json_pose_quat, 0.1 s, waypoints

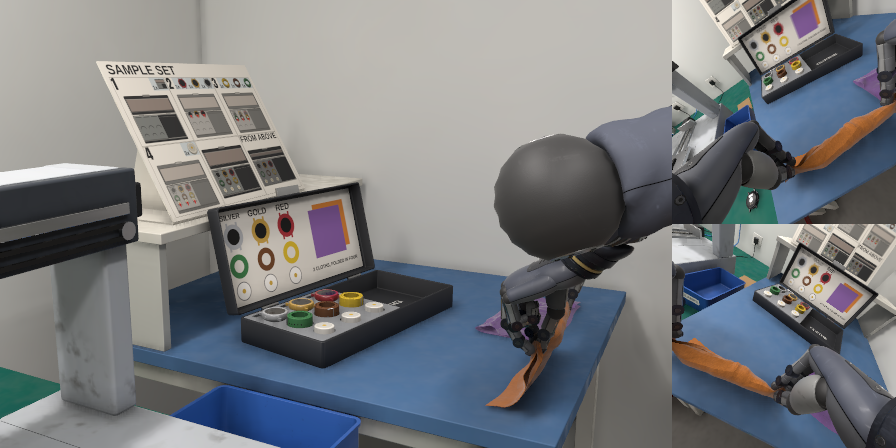R 514 -24 97, -5 18 -98, 96 29 1, 0, tips 14 38 125, 25 47 125, 4 48 126, -10 43 56, -22 42 51. L 458 157 96, 4 -13 -99, -97 -25 -1, 0, tips 15 -38 126, 23 -49 125, 3 -48 126, -10 -43 56, -22 -42 51. Base. Camera 27 961 432, 69 -70 -20, -71 -70 0
{"right": {"position": [0.514, -0.024, 0.097], "rotation": [0.075, -0.594, -0.799, -0.059], "gripper": 0.000, "thumb": [0.014, 0.038, 0.125], "index": [0.025, 0.047, 0.125], "middle": [0.004, 0.048, 0.126], "ring": [-0.010, 0.043, 0.056], "little": [-0.022, 0.042, 0.051]}, "left": {"position": [0.458, 0.157, 0.096], "rotation": [0.039, 0.787, -0.613, 0.059], "gripper": 0.000, "thumb": [0.015, -0.038, 0.126], "index": [0.023, -0.049, 0.125], "middle": [0.003, -0.048, 0.126], "ring": [-0.010, -0.043, 0.056], "little": [-0.022, -0.042, 0.051]}, "base": [0.000, 0.000, 0.000]}

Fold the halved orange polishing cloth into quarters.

{"right": {"position": [0.508, -0.032, 0.128], "rotation": [0.078, -0.585, -0.804, -0.066], "gripper": 0.001, "thumb": [0.017, 0.058, 0.118], "index": [0.021, 0.039, 0.121], "middle": [0.005, 0.038, 0.120], "little": [-0.021, 0.042, 0.051]}, "left": {"position": [0.445, 0.157, 0.127], "rotation": [0.035, 0.786, -0.614, 0.060], "thumb": [0.017, -0.061, 0.117], "index": [0.021, -0.042, 0.122], "middle": [0.005, -0.039, 0.121], "ring": [-0.011, -0.042, 0.056], "little": [-0.021, -0.041, 0.051]}, "base": [0.000, 0.000, -0.001]}
